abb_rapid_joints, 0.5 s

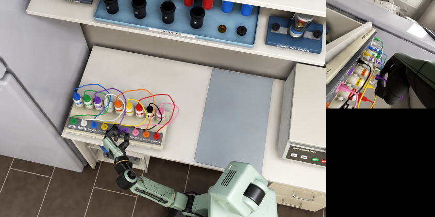R joints -76 11 112 -62 -67 -30, 428 469 917, 93 -27 -23, 30 95 8, 0, tips 22 41 127, 25 67 130, 8 54 76, -14 51 67. Torso joints 499. Base. Camera -177 210 2530, 41 4 -91, 6 -100 -2
MoveAbsJ [-76.2,11.4,112.2,-62.4,-66.5,-29.8], vmax, fine, tool0;
g_MoveTo 0.0;
Set_thumb [22.3,41.5,127.3];
Set_index [25.0,67.1,129.8];
Set_middle [8.3,54.0,75.8];
Set_ring [-13.5,51.3,67.0];
Set_torso [499.2];
Set_base [0.0,0.0,0.0];

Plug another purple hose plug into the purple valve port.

MoveAbsJ [-76.1,9.4,108.8,-64.5,-64.0,-24.7], vmax, fine, tool0;
Set_thumb [25.7,64.9,113.7];
Set_index [29.6,44.3,114.3];
Set_middle [8.4,53.2,76.3];
Set_ring [-13.5,51.3,66.9];
